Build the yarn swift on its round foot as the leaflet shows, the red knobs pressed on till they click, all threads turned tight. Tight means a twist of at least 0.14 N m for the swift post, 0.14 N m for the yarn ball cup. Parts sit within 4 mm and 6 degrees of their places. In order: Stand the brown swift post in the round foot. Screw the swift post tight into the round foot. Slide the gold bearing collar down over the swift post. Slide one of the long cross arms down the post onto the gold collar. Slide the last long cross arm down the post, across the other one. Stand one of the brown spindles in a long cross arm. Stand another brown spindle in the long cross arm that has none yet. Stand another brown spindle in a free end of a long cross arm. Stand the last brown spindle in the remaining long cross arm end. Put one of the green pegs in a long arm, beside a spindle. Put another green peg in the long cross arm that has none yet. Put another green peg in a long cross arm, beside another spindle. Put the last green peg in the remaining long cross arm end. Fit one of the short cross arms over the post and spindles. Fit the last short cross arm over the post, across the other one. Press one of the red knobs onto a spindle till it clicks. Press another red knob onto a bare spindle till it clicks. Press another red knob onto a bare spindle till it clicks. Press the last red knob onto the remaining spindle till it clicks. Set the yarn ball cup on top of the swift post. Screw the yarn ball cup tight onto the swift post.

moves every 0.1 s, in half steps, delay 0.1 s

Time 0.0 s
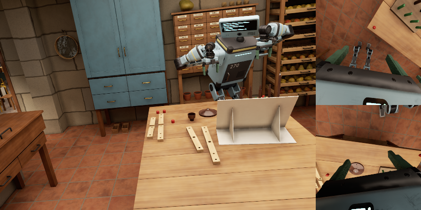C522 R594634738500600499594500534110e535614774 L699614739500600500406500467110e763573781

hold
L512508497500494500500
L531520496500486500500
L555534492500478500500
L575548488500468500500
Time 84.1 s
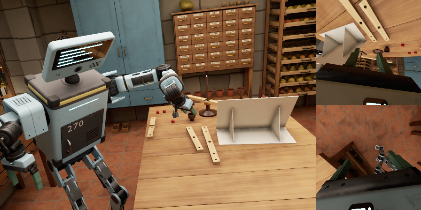C522 R363640433500600500406500533110e287602435 L529638554543576549426500567052e499590607

B529478510
B525480508
B520484507
B516487506
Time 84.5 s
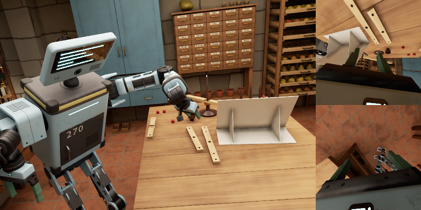C522 R370640417500600500405500531110e294602417 L533638544542576550424499565052e501590595

B511491504
B507495502
hold
hold
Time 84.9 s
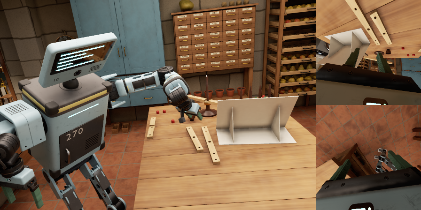C522 R373640412500600500404500530110e297602409 L534638540541576550423499564052e502590590

hold
hold
hold
hold
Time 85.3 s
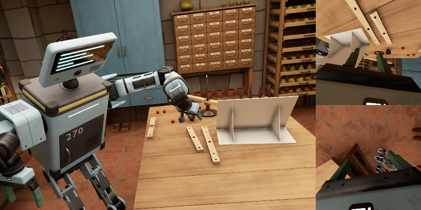C522 R373640413500600500404500530110e297602409 L534638541541576550423500564052e502590590

hold
L514522502497492502500e499492496
L531546501492484503500e500490487
L547570502488474504500e503500475
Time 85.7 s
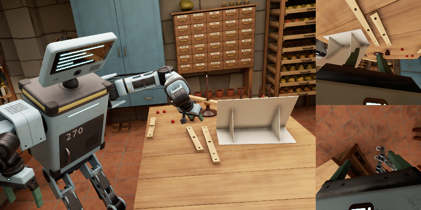C522 R373639413501600500404501530110e297602409 L536641541538577551420500561052e502589589

L555588503489466506500e506524465
L555594509494460502500e506540455
L545598513500456500500
L533594520504454499500
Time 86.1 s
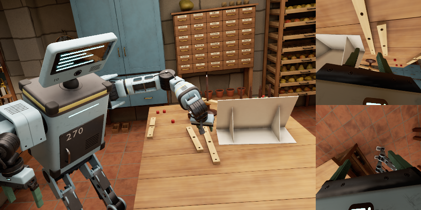C522 R373640412500600500404500530110e297602409 L547660542522581555407500537052e503594581

L524590524509454498500
L514578525509458498500
L505560519506468498500
L500532510504482499500
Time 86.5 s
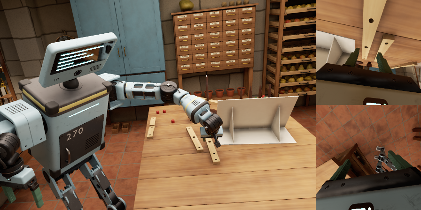C522 R373640412500600500404500530110e297602409 L552678547503577563400500505052e502607568

L500510503
hold
hold
L509524505500504497500
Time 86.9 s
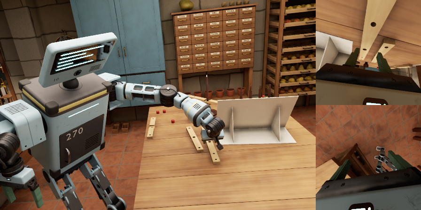C522 R373640412500600500404500530110e297602409 L552680548500576564400500500052e501611564

L514546512501504494500
L509556515502504496500
L504546515
L500530510
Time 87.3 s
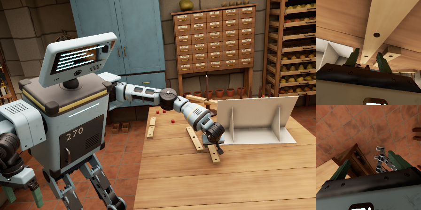C522 R373640412500600500404500530110e297602409 L554690551503576565400502503052e500616563

hold
hold
L500500500500500500460
L500500500500500500460
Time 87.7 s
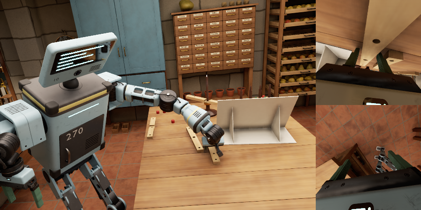C522 R373640412500600500404500530110e297602409 L554692551504576565400502503049e500618563

L500500500500500500460
L500500500500500500490
L500496500500500500490
L500480500500500500490
L500460500
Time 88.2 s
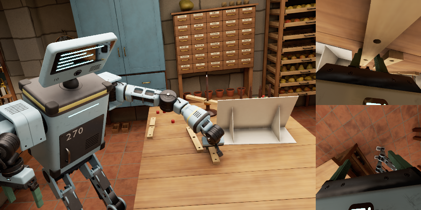C522 R373640412500600500404500530110e297602409 L554692551503576565400502503036e500618563

L500444500
L500436500
L499440498
L500452500
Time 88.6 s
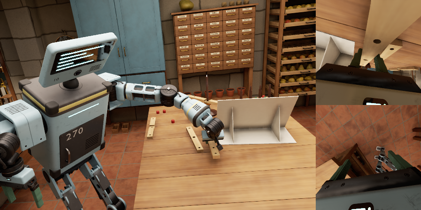C522 R373640412500600500404500530110e297602409 L554681551504576565400503503036e502611568

L500472500
hold
L498500501500500500500
hold
